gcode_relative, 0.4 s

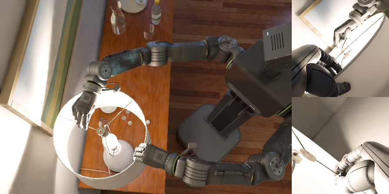R 751 -285 668, 60 39 -70, 62 33 72, 0, tips 13 38 103, 19 44 104, 4 42 104, -9 36 47, -18 35 42. L 653 -90 664, 25 -45 -86, -37 78 -51, 3, tips 13 -32 104, 18 -49 106, 3 -46 105, -11 -51 102, -23 -58 92. Camera 743 23 1554, -24 -27 -93, -76 65 1

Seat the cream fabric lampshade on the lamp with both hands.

T1 G91 G1 X-5.4 Y8.4 Z-1.2
T2 G91 G1 X-5.8 Y8.8 Z-0.2 A0.0 B0.0 C0.0 S0.0
T2 M100 (thumb) 0.0 1.0 0.2
